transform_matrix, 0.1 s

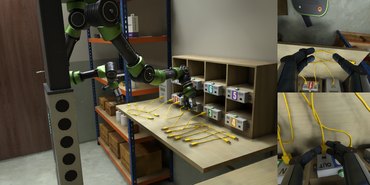R 653 -74 927, 13 12 -98, -6 99 11, 10, tips 0 -13 144, 12 14 146, -12 13 147. L 284 219 977, 27 0 -96, 0 100 0, 46, tips 0 32 145, 12 -32 146, -12 -31 146. Base. Camera -244 -1295 1402, 40 89 -23, 91 -42 -5
right matrix: -0.989 -0.056 0.134 0.653 -0.041 0.992 0.117 -0.074 -0.139 0.110 -0.984 0.927; gripper: 0.010; thumb: 0.000 -0.013 0.144; index: 0.012 0.014 0.146; middle: -0.012 0.013 0.147
left matrix: -0.962 -0.004 0.272 0.284 -0.004 1.000 0.001 0.219 -0.272 0.000 -0.962 0.977; gripper: 0.046; thumb: 0.000 0.032 0.145; index: 0.012 -0.032 0.146; middle: -0.012 -0.031 0.146
base: 0.000 0.000 0.000

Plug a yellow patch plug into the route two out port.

right matrix: -0.988 -0.058 0.142 0.663 -0.042 0.993 0.111 -0.074 -0.148 0.104 -0.984 0.927; gripper: 0.000; thumb: 0.000 0.008 0.134; index: 0.012 -0.004 0.139; middle: -0.012 -0.005 0.138
left matrix: -0.962 -0.004 0.271 0.284 -0.004 1.000 0.001 0.218 -0.271 0.000 -0.962 0.977; gripper: 0.047; thumb: 0.000 0.033 0.145
